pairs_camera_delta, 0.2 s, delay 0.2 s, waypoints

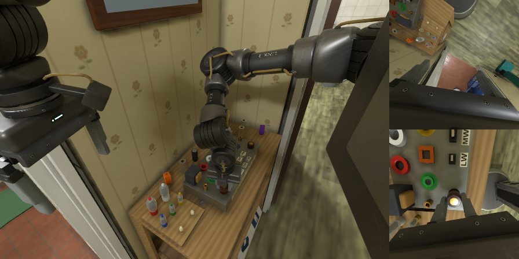R 111 213 700, 11 71 69, 95 13 -28, 33. L -188 69 300, 6 82 58, -28 57 -77, 110. Base. Camera 671, -6 -82 -58

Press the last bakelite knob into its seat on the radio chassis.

R: position x=+1 y=+7 z=+5 rotation rx=-0.1 ry=-0.1 rz=-0.1 grip=-32 | L: position x=+0 y=+0 z=+0 | base forward=+0 left=+0 turn_left=+0.0
